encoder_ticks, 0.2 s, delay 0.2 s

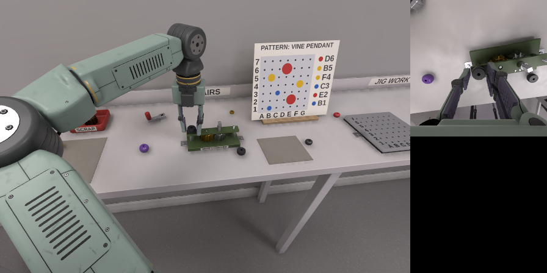R joints -57 112 81 97 67 96 -39, 719 39 70, 0 0 -100, -6 -100 0, 35. Torso joints 556. Camera 240 -1 444, 76 0 -66, -1 -100 0
1400,3324,2968,3150,2807,3139,1600,35,556

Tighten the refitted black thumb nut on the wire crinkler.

1398,3333,2975,3152,2800,3129,1045,35,557
